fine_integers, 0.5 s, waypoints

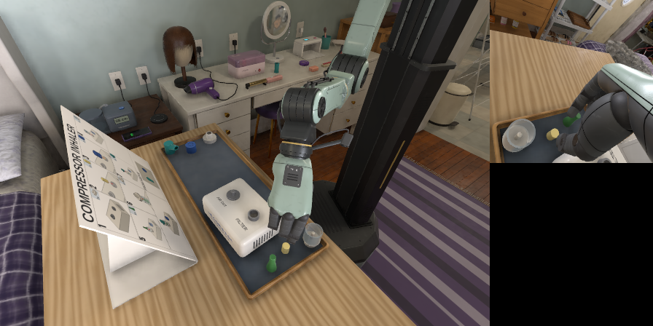R 496 510 98, 0 0 -100, 43 90 0, 17, tips 19 30 149, 20 81 150, 8 52 90, -13 48 80. Camera 659 808 574, -14 -74 -66, -98 19 0
49599,50954,9839,-6858,-30618,10,1730,1931,3037,14855,2004,8121,14997,799,5231,8958,-1321,4835,7989

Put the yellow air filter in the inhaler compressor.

50199,51130,3586,-6868,-30624,-15,1787,1984,2997,14856,2052,8143,14991,792,5223,8960,-1387,4828,7952
